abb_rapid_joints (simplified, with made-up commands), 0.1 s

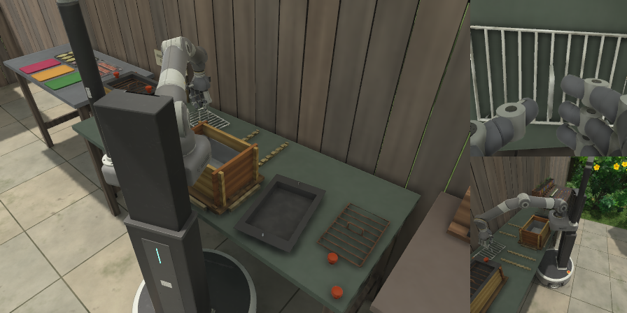R joints -24 70 -14 50 -6 72 -68, 760 234 119, 0 0 -100, 49 87 0, 21, tips 0 -23 176, 30 21 178, 0 21 178, -30 21 178. Torso joints 827. Base. Camera -773 -557 1016, 75 30 -59, 34 -94 -4
MoveAbsJ [-24.2,69.9,-13.6,49.9,-5.5,72.4,-68.2], v10, fine, tool0;
g_MoveTo 21.3;
Set_thumb [0.0,-23.5,175.6];
Set_index [30.3,21.4,178.0];
Set_middle [0.0,21.1,178.0];
Set_ring [-30.3,20.9,178.1];
Set_torso [826.8];
Set_base [0.0,0.0,0.0];

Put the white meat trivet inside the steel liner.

MoveAbsJ [-24.0,71.6,-13.2,49.3,-5.1,71.0,-67.6], v150, fine, tool0;
g_MoveTo 21.7;
Set_thumb [0.0,-23.9,175.7];
Set_index [30.3,21.7,177.7];
Set_ring [-30.3,21.0,177.7];
Set_base [-0.2,0.0,0.0];
